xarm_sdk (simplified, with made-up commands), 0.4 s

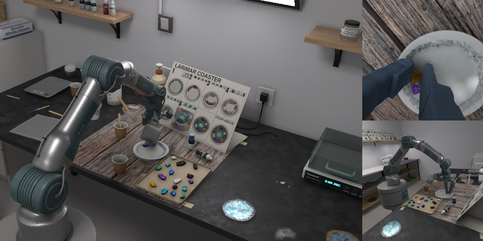R 665 -157 23, 6 2 -100, -94 -33 -6, 15. Base. Camera -878 -606 1034, 85 18 -49, 24 -97 5
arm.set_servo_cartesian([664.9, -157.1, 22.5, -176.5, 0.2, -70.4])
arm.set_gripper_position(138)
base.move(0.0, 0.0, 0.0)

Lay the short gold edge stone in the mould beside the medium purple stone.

arm.set_servo_cartesian([664.0, -156.8, 15.3, -176.5, 0.2, -70.4])
arm.set_gripper_position(271)
